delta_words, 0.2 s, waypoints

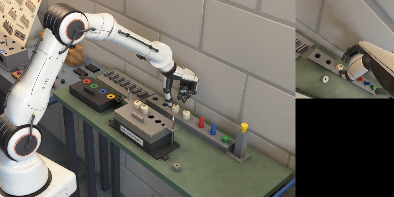R 137 975 1501, 0 100 0, 74 0 67, 42, tips 21 35 177, 34 98 178, 9 98 178, -14 57 93, -30 55 85. Base. Camera 1059, 1 54 84, 100 -2 0

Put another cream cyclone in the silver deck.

R left 1 down 6 near 1 open 1t500499500m500499500r500500500l500500500 B500500500
